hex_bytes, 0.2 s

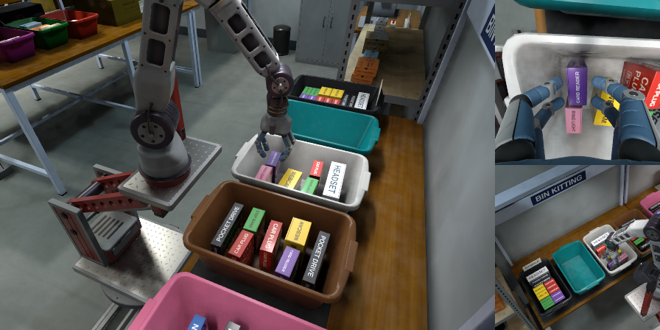R 86 606 797, 0 100 1, 94 0 -33, 44, tips 18 -30 147, 18 30 147, -18 30 147, -18 -30 147. Base. Camera 731, 0 64 77, 100 0 0

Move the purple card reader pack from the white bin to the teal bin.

7FD8058B8800800800A7A800800800800800800800800800800800800800800800
